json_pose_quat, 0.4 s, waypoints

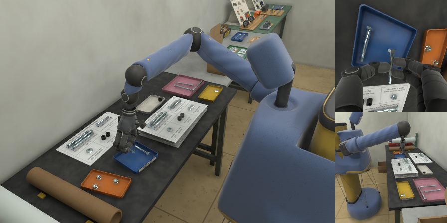R 609 226 54, -2 23 -97, -25 94 23, 3, tips 0 -13 158, 15 12 160, -15 12 160. Base. Camera -156 815 881, 55 -63 -55, -77 -64 -2
{"arm": {"position": [0.609, 0.226, 0.054], "rotation": [0.005, -0.126, 0.985, 0.117], "gripper": 0.003, "thumb": [0.000, -0.013, 0.158], "index": [0.015, 0.012, 0.160], "middle": [-0.015, 0.012, 0.160]}, "base": [0.000, 0.000, 0.000]}

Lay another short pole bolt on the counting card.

{"arm": {"position": [0.698, 0.188, 0.055], "rotation": [0.016, -0.338, 0.938, 0.075], "gripper": 0.000, "thumb": [0.000, -0.008, 0.155], "index": [0.015, 0.008, 0.157], "middle": [-0.015, 0.007, 0.158]}}
